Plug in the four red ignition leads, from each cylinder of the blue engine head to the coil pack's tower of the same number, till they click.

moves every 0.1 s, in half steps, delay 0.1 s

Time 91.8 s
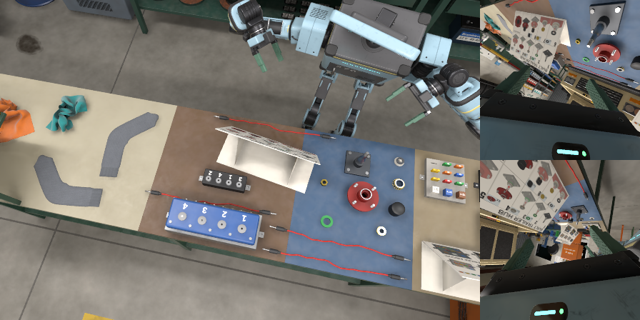C569 R531770453545558432560538571110e497801536 L644774403426556464562538432110e739793398

hold
R500494500 L500494500
R501480502e500484498 L500480502e494486499
R501464502e500470498 L501464502498500500500e494472500
R501452502498500501500e502456500 L501450502498500501500e495460503
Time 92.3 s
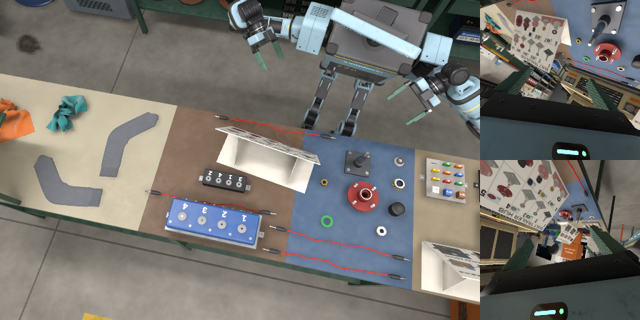C569 R531766454545558431560538571110e497799535 L644770403426556464562538431110e738791398

R501444502e500446506 L501444502e491456502
R500448502e502448507 L500450502e495456505
R500454502e502452507 L500454500e500456508
R500462500e503458505 L500460500e502462509
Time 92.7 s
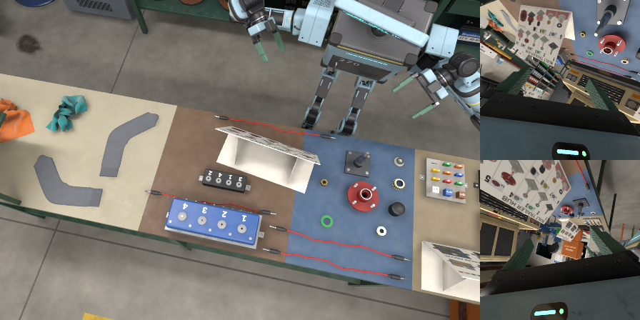C569 R531755454544557431559539570110e498787536 L644759403425555463562538431110e736782399

R500464500e503460505 L500464500e503466511
R500462498e504458507 L500464500e505464514
R499468496e504462507 L500470498e506468516
R497484495502500499500e504478501 L499486496502500499500e510482519
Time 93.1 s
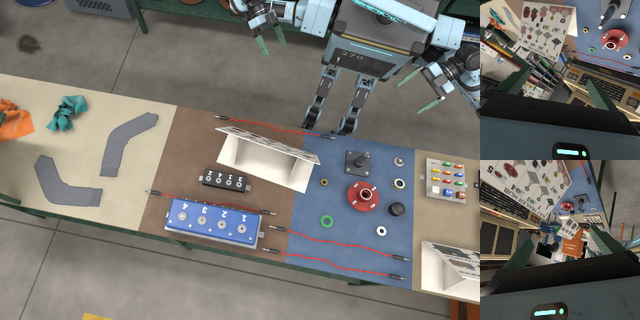C569 R531746454544557431559539570110e498778538 L644750403425555463562538431110e737773401

R497502495e502496499 L497502495e503494511
Le501502502
hold
hold
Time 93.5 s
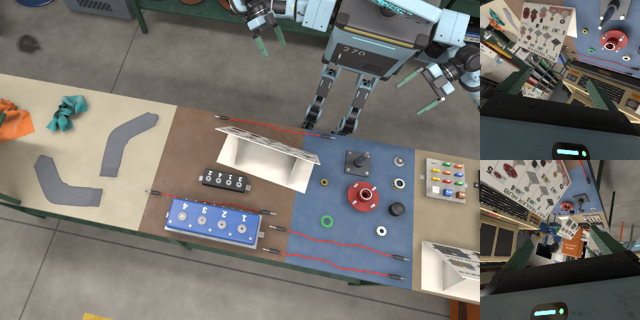C569 R531747453545558432560537571110e499776538 L644751402426557464562538432110e738772404

hold
B502500501
B509501503
B520503506
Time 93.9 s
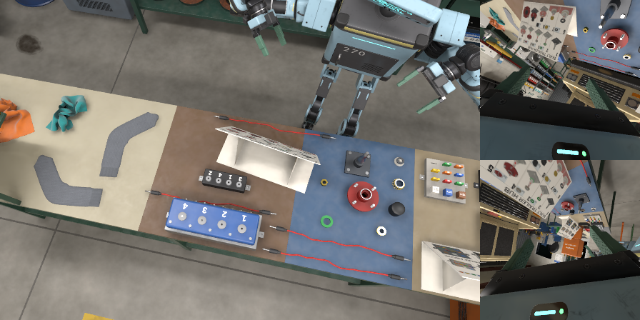C569 R531746453545558432560538571110e499775538 L644750402426556464562538432110e738772403

B533505509
B544506513
B552508516
L499500496 B558509517
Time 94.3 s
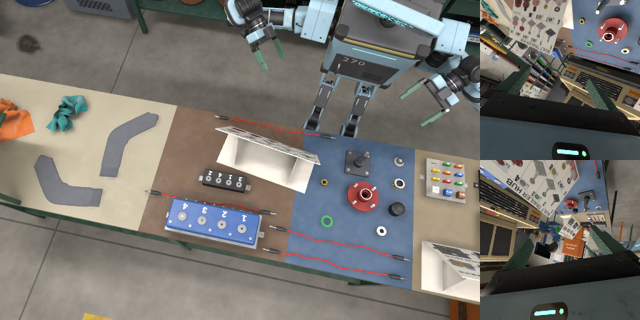C569 R530746434547558433557538573110e495775521 L644750387427556461565538434110e738772393

B561509518
B563509519
B562509519
B558509517
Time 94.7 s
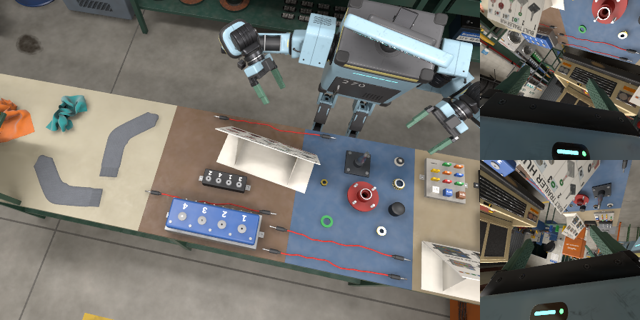C569 R529746400551558436553538576110e490775486 L646750360429556457568538437110e739772372

B551508515
B543506513
B534505511
B523503507
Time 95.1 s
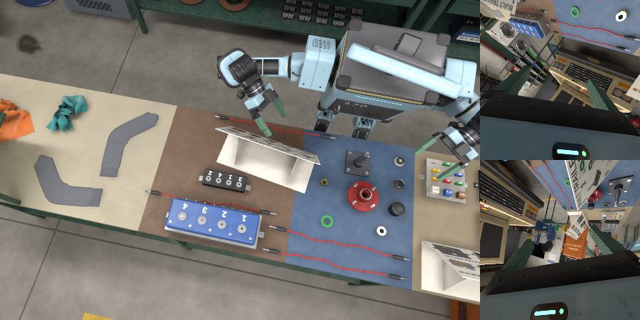C569 R529746373554558438550538578110e486775456 L648750338431556454571538441110e741772354

B511502503
hold
hold
hold
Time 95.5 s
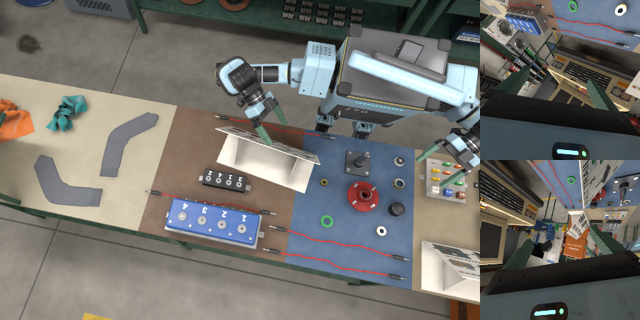C569 R530746369554558439549538579110e486775448 L649750334432556454571538441110e742772349

hold
hold
hold
hold
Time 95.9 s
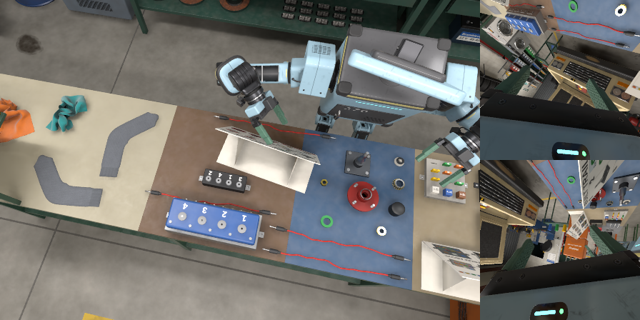C569 R530746369554558439549538579110e486775448 L649750334432556454571538441110e742772349

hold
hold
R515494498499496496500 L487500503505506505500
R532486496497490489484 L471498507512514511484
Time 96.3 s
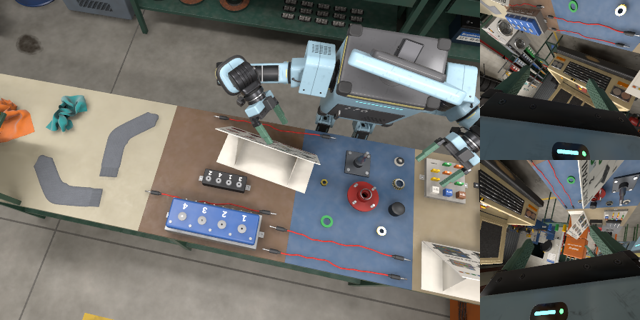C569 R530746369555557439549538579110e486775448 L649750335431556454571539441110e742772349

R547480494494486484500 L458498510516520517500
R554476491494484482476 L451496512518522519470
R553474493495486480500 L449494514520524520500
R551472495494488476482 L450492516519524521482
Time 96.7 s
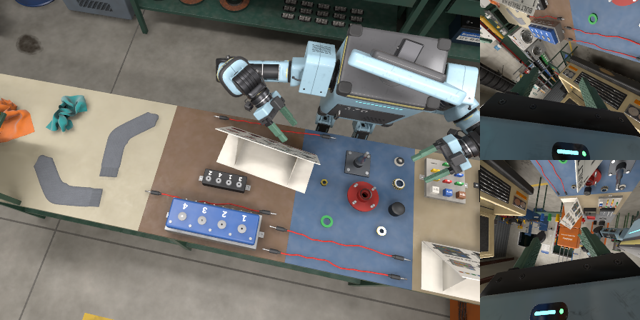C569 R540741367567548443545535582078e485771449 L639749337419551472556554437078e737777346

R547470495494490474500 L451488514521522524500
R540470496496492474500 L453484513521520524500
R534470494498494475500 L455482513520520526500
R529468493499494473500e499496496 L460480512520520526500
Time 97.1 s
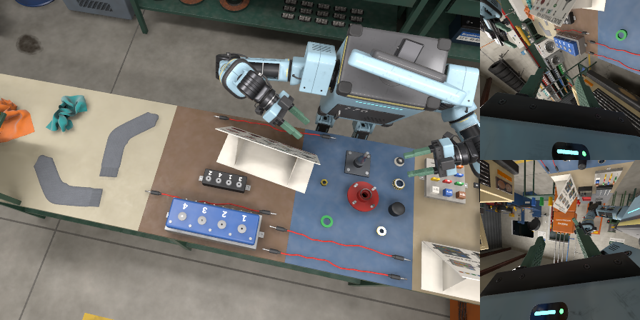C569 R550735366578533447545529585062e485767450 L629746340408539494534572439062e729784343

R523468491499496473500e498522477 L463476509520518526500
R521470491499498473500e499528473 L464472505522514526500
R519470490501498473500 L467470500522512528500
R519468490501498473500 L471468499522512528500
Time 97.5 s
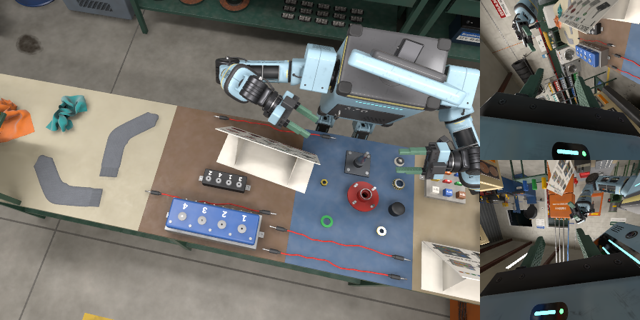C569 R555728365585516449548519586062e485769447 L620741341402519511511585449062e720792342

R519466490503496472500 L474468495522512526500
R519468490503496472500 L474468489524510527500
R519468488505496474500 L475468483524510529500
R521468489506496475500 L480466482524508529500
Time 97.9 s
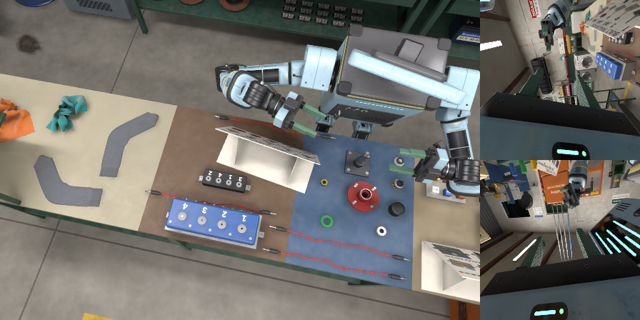C569 R559721363588500452548507587062e485773441 L615734340402496520489593465062e711799342

R522468487506496475500 L483466477526506527500
R524468488506496475500 L482466473526506527500
R522470485508496475500 L484468467526504527500
R523472483510494476500 L487470464527502525500
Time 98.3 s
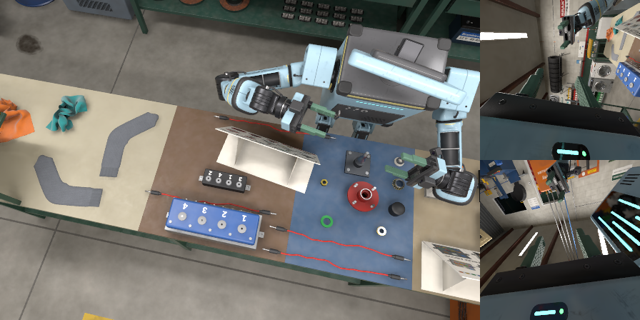C569 R564714360588486455545493589062e486775433 L611726334407471522467593484062e700806343

R523472481512494476500 L488474458528500526500
R521472481512496476500 L489476454528500526500
R520476478514498477500 L492480450528500526500e448524518
R519480476516500477500 L493482447529498524500e450520518
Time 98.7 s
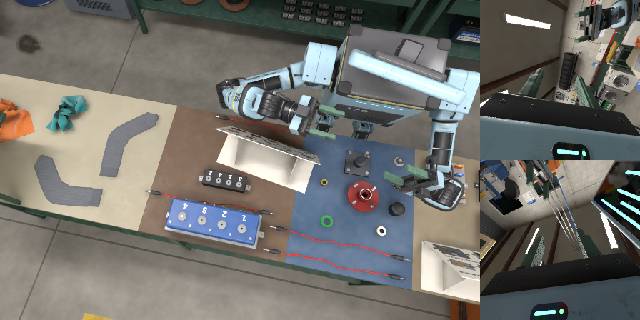C569 R569708356586474456539477589062e487776425 L609721324415450515450586503062e690811345

R515484473516500479500 L492488442529496522500
R511488472516500479500 L496490437529494522500
R506492469518504480500 L497498431529492522500
R500494467518506480500 L500504428531492523500
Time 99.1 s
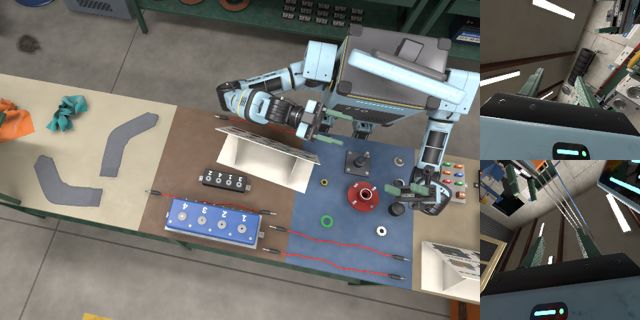C569 R572705350581467452533460585062e488773421 L608718311425434499435574520062e680814349

R492496467516508479500 L503510422532490519500
R487502464515508481500 L507516417531488516500
R480504464515510481500 L510524414531486516500
R475508462515512481500 L512530412533486517500
